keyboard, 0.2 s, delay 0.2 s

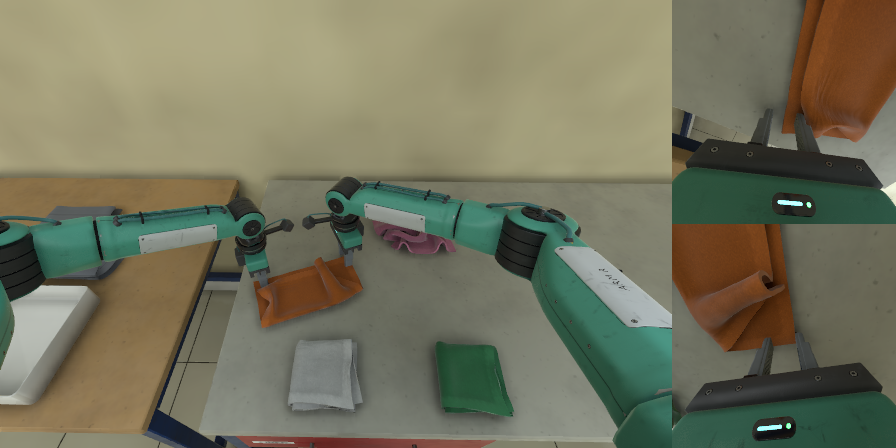R 26 655 508, 2 100 -5, -34 5 94, 34. L -193 665 448, 2 100 -5, 33 -6 -94, 33. Base. Head 0 46. Camera 1484, 0 72 69, 100 0 0

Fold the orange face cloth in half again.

R> d1 f3 w1 L> d3 s9
